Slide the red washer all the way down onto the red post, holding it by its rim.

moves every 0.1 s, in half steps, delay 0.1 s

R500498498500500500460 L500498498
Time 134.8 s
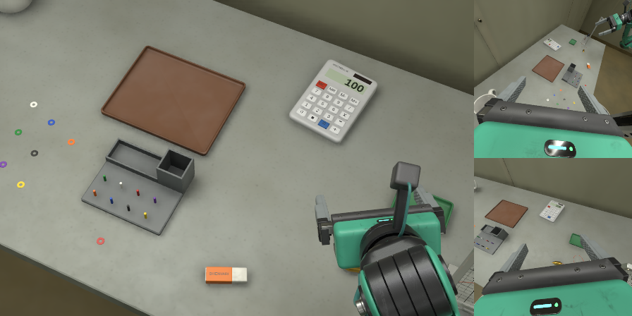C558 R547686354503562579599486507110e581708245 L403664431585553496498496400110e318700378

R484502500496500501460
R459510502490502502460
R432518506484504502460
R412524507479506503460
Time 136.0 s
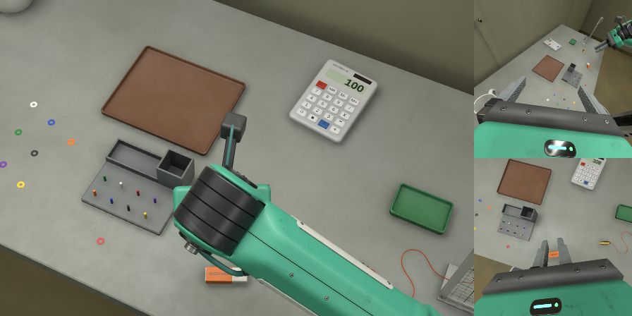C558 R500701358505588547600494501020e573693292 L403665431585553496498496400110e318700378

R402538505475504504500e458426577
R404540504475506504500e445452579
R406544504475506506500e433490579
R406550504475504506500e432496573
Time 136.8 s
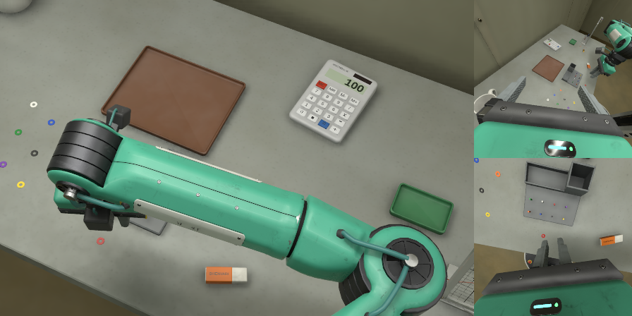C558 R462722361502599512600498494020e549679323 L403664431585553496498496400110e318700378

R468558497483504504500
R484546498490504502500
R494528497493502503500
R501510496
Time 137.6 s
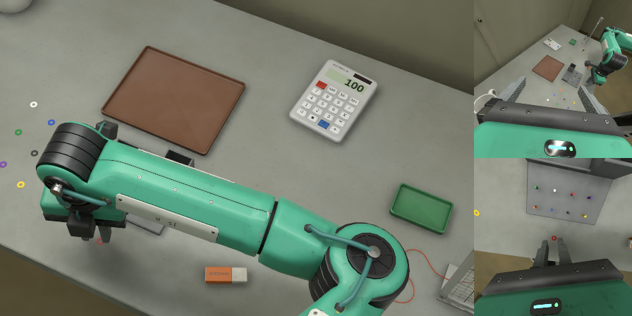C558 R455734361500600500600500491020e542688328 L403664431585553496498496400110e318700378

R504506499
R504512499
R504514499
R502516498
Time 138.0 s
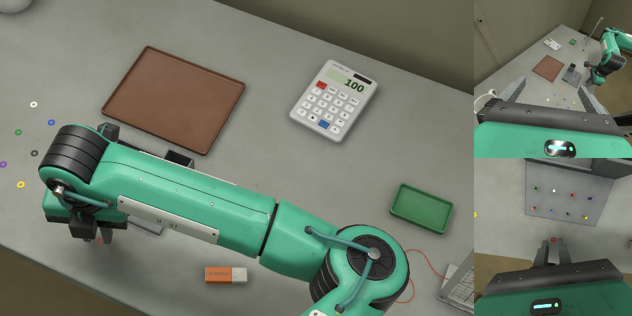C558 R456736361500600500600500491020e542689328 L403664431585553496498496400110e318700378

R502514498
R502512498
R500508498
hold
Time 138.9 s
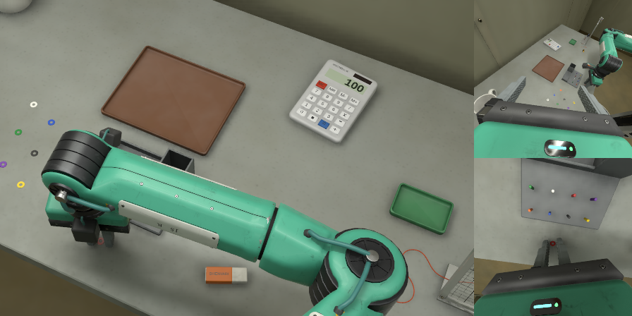C558 R456739362501600500600499491016e542691327 L403664431585553496498496400110e318700378

R498502498500500502497
R498502498500500502500
R499502496500500500497
hold
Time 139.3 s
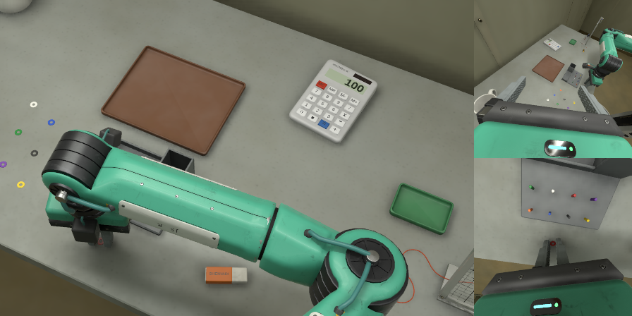C558 R456739362501600500600499491011e542691327 L403664431585553496498496400110e318700378

R498502498500500500497
hold
R500502498502500502500
hold
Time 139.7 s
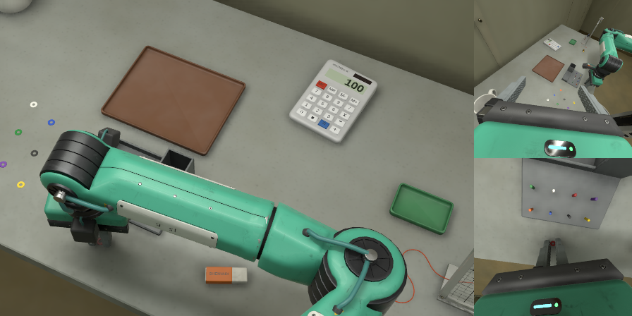C558 R456739362501600500600499492011e542691328 L403664431585553496498496400110e318700378

hold
R502484498500502500500
R506466503
R515442519500504500500
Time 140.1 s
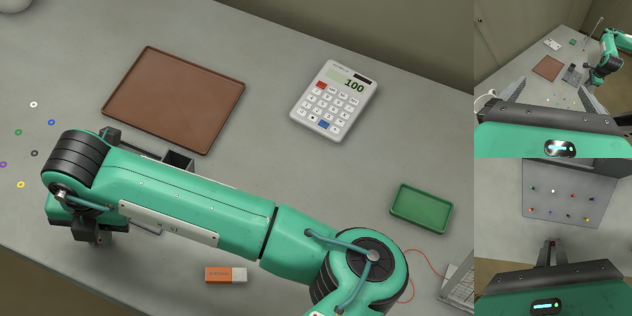C558 R456737362500600500600500491011e542690327 L403665431585553496498496400110e318700378

R531430537500506500500
R546444558500508500500
R553474567500506500500
R546506558500506500500
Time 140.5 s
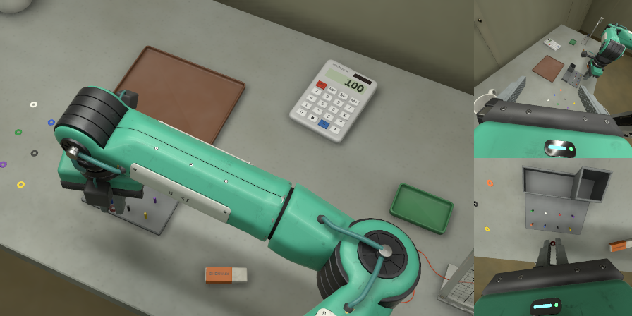C558 R463726371500600500599500487011e544683327 L403664431585553496498496400110e318700378

R532524539
R516526517502502500500
R506518503502502500500
R502508498
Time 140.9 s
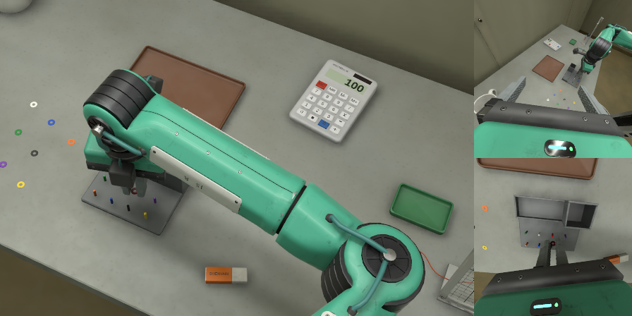C558 R469730379500600500599500484011e545685326 L403664431585553496498496400110e318700378

hold
hold
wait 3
R501496496
hold
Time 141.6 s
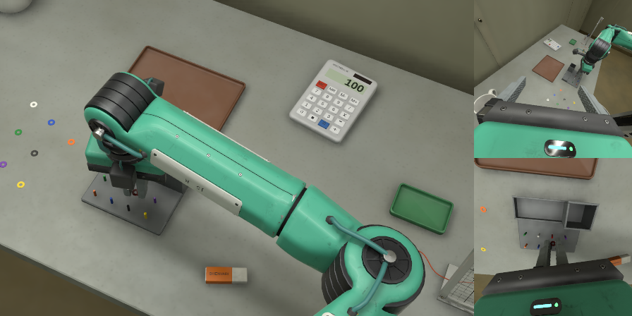C558 R469731379500600500599500484011e545685326 L403664431585553496498496400110e318700378

R501498496
hold
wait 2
R502500502
R501502506
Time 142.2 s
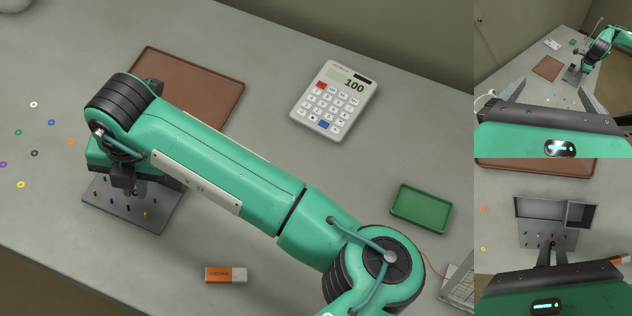C558 R469731378500600500599500484011e545685326 L403664431585553496498496400110e318700378

R501502506
R503504507
R503504505
R502504502
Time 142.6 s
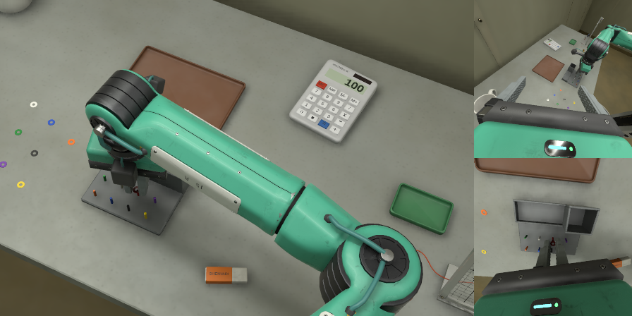C558 R469732380500600500599500484011e545685326 L403664431585553496498496400110e318700378

R500504498
R500504498
R500504498
hold
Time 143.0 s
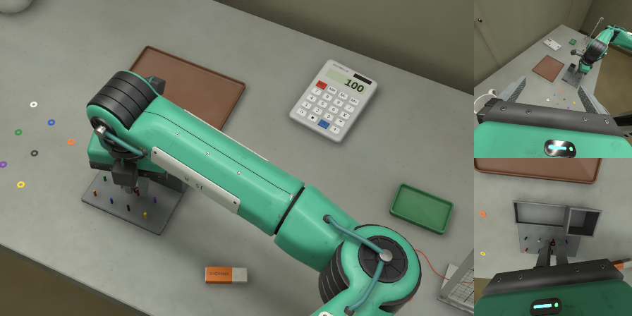C558 R469733381500600500599500484011e544686327 L403664431585553496498496400110e318700378

R503502496
R503502496
R501504496
R500506498
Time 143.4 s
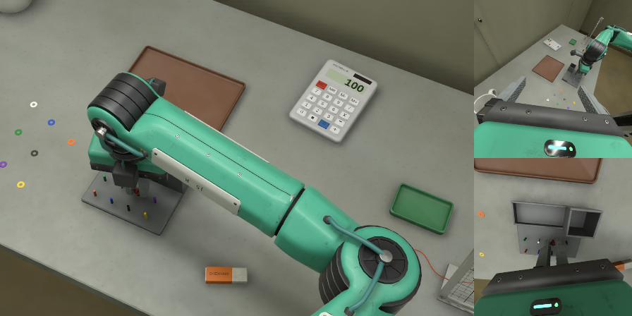C558 R469734381500600500599500484011e545686326 L403664431585553496498496400110e318700378

R500508498
R500508498
R500508498
R500508498
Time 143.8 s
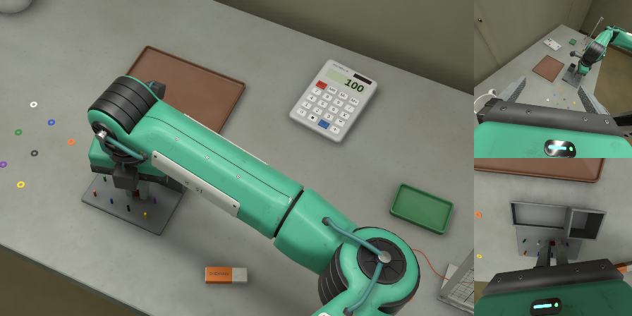C558 R469736381500600500599500484011e544687326 L403664431585553496498496400110e318700378

hold
R501502496
R503502496
R502504498
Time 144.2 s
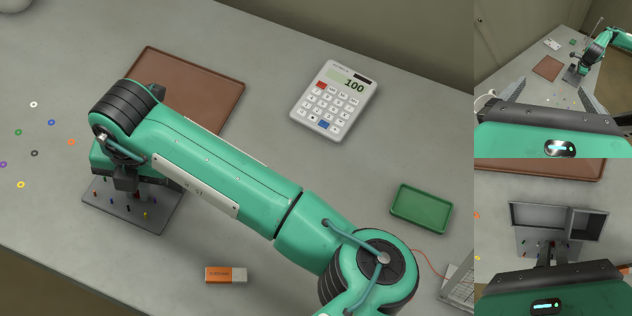C558 R469737381500600500599500484011e544688326 L403664431585553496498496400110e318700378

R500498498
hold
hold
hold
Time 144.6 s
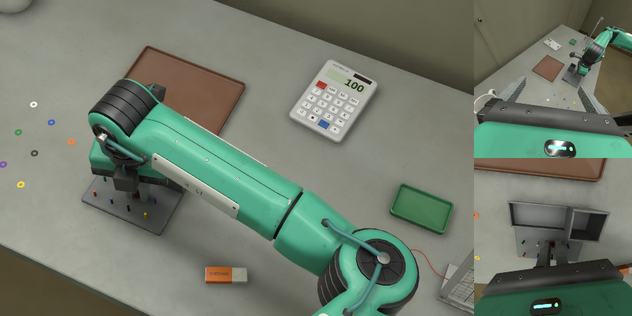C558 R469737381500600500599500484011e544688326 L403664431585553496498496400110e318700378

hold
hold
R502498498500500500508
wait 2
R501492496
R501486496
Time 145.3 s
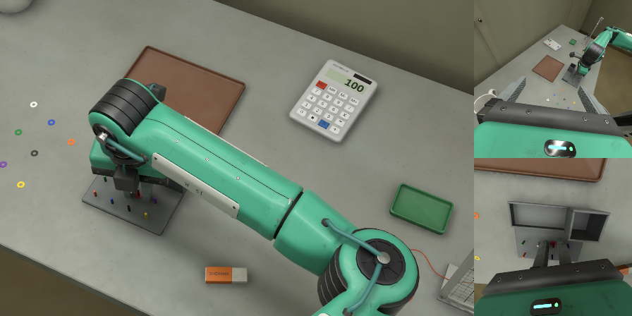C558 R469737381500600500599500484019e544688326 L403664431585553496498496400110e318700378

R500476498
R500470498
R500462498510500502500
R501458496524500504500
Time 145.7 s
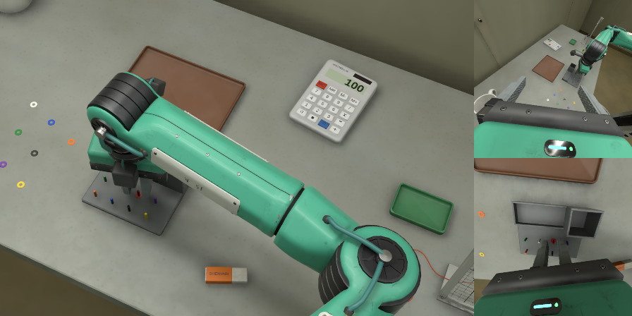C558 R469733381500600500599500484019e544686327 L403664431585553496498496400110e318700378

R503454492534500505500
R502452486538500506500
R503452482540500506500
R503454478540500506500
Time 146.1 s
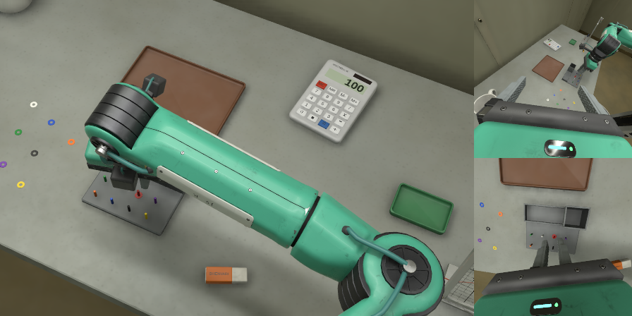C558 R469723379497597524599507484019e553682320 L403664431585553496498496400110e318700378

R504456476540500506500
R504456474540500504500
R504460474536500503500
R503468478528500504500
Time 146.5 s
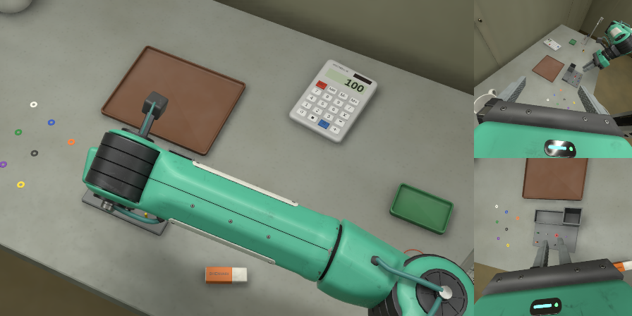C558 R470715375494587548598514487019e558681315 L403664431585553496498496400110e318700378

R502482486518500503500
R501492494
hold
hold
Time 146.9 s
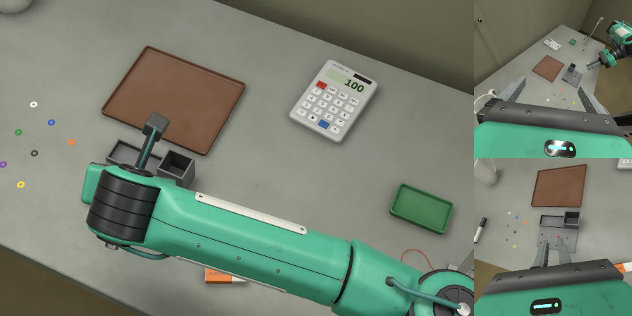C558 R470711373492580560598517489019e561682312 L403664431585553496498496400110e318700378

hold
hold
hold
hold
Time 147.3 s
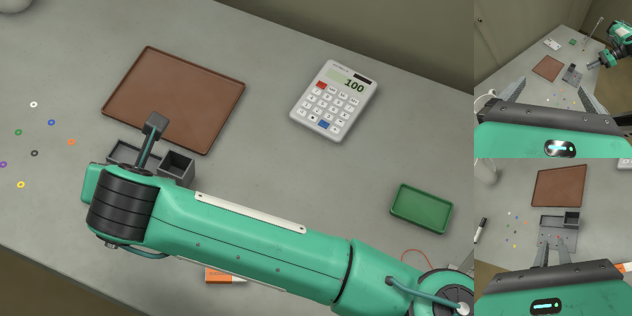C558 R470711373492580560598517489019e561682312 L403664431585553496498496400110e318700378

hold
hold
hold
hold
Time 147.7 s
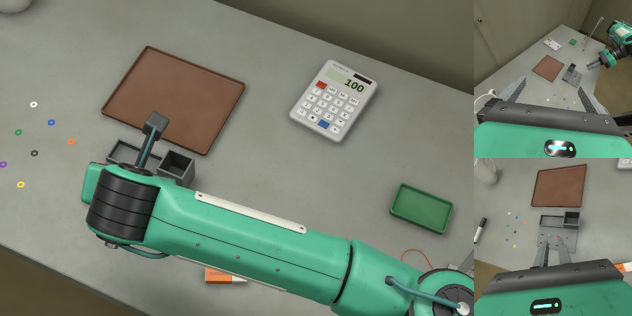C558 R470711373492580560598517489019e561682312 L403664431585553496498496400110e318700378

done
